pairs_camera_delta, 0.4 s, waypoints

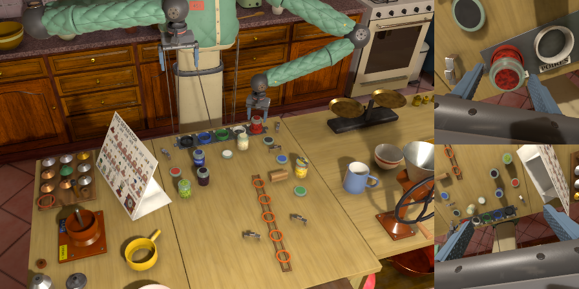R -135 -286 1446, 0 76 65, -98 14 -16, 110. L 201 -132 2030, 0 76 65, -95 -21 25, 71. Base. Camera 1297, 0 -76 -65

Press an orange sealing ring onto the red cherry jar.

R: position x=+0 y=+0 z=+0 rotation rx=-0.1 ry=+0.0 rz=+0.0 | L: position x=-4 y=+24 z=-88 rotation rx=-0.1 ry=-4.7 rz=-3.9 | base forward=+0 left=+0 turn_left=+0.0
